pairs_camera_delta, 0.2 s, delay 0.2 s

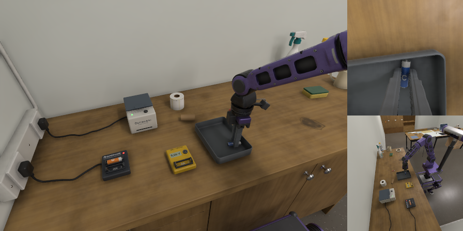R 228 98 701, 5 80 60, 9 59 -80, 13. Camera 532, -5 -80 -60

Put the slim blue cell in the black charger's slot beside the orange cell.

position x=-25 y=-41 z=-38 rotation rx=+0.7 ry=-1.0 rz=+0.0 grip=-13
